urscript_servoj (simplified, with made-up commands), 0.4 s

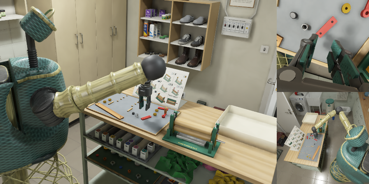R joints 120 27 55 107 -69 -65 33, 701 -50 120, 0 -1 -100, 55 -83 1, 33. Torso joints 628. Base. Camera -106 -1324 908, 46 78 -41, 87 -49 4
servoj([2.0959, 0.4787, 0.9513, 1.8650, -1.1966, -1.1377, 0.5684])
rq_move(179)
set_torso([0.628])
set_base([0.000, 0.000, 0.0000])

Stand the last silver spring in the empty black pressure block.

servoj([2.0438, 0.3790, 0.9570, 1.8689, -1.2309, -1.0725, 0.6585])
set_base([0.000, 0.000, 0.0001])
